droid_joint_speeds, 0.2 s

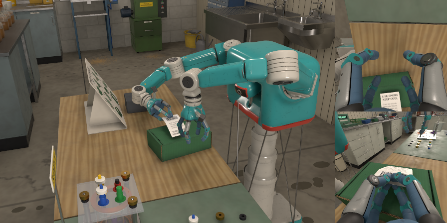R joints 75 31 -72 58 -19 73 -138, 493 6 136, -42 88 -21, 66 14 -73, 0, tips 0 -6 123, 6 0 123, 0 6 124, -7 0 123. L joints 116 64 -109 97 -66 76 91, 488 272 178, 1 6 -100, 72 69 5, 63, tips 0 38 123, 38 0 123, 0 -38 123, -39 0 124. Torso joints 376. Base. Camera 875 1257 777, -26 -87 -43, -95 30 -3

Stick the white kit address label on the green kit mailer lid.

[0.00, -0.08, -0.11, -0.14, -0.14, 0.04, 0.01, 1.00, 0.000, 0.000, 0.000, 0.000, 0.000, 0.000, 0.000, 0.000, 0.000, 0.000, 0.000, 0.005, 0.00, 0.00, 0.00, 0.00, 0.00, 0.00, 0.00, 0.50, 0.000, 0.000, 0.000, 0.000, 0.000, 0.000, 0.000, 0.000, 0.000, 0.000, 0.000, 0.000, 0.000, 0.000, 0.000, 0.00]
